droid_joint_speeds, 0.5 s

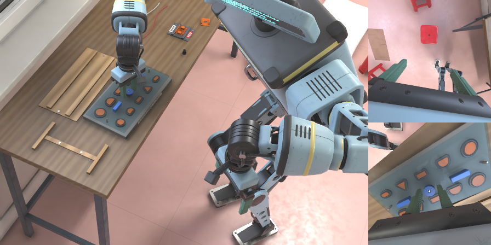R joints 123 54 -108 118 -97 75 135, 449 -248 47, 0 0 -100, 94 34 0, 38. L joints 11 122 33 112 121 -87 36, 429 364 306, 0 0 -100, 0 -100 0, 110. Torso joints 343. Base. Camera 919 911 1456, -32 -53 -78, -89 44 7

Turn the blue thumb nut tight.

[0.08, 0.03, 0.06, 0.05, 0.10, 0.10, -0.07, 0.66, 0.00, 0.00, 0.00, 0.00, 0.00, 0.00, 0.00, 0.00, 0.000, 0.000, 0.000, 0.000]
